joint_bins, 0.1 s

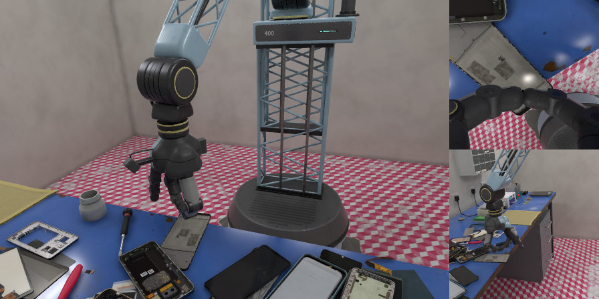R joints 0 69 -10 71 14 41 114, 870 -85 39, 0 -1 -100, -62 -79 0, 0, tips 0 -12 158, 30 98 175, 0 8 160, -30 98 175. Torso joints 610. Camera 1344 209 416, -85 -34 -40, -35 94 -5

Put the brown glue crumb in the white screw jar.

127 127 127 130 128 125 129 0 128 128 128 128 128 128 128 128 128 128 128 128 128
